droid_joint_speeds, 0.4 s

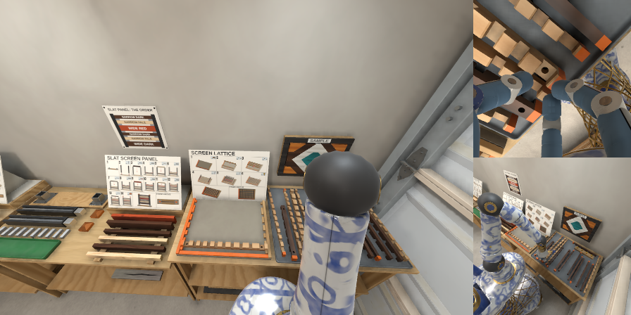R joints -14 20 -45 138 28 31 118, 331 -137 65, 0 0 -100, -99 -14 0, 14, tips 0 -28 147, 7 4 147, -7 4 147. Torso joints 508. Base. Camera 27 154 748, 80 3 -60, 4 -100 0

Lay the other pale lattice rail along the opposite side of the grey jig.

[0.41, 0.27, 0.54, -0.61, -0.17, 0.22, -1.28, 0.91, 0.000, 0.000, 0.000, 0.000, 0.000, 0.000, 0.000, 0.000, 0.000, 0.000, 0.000, 0.000, 0.000]
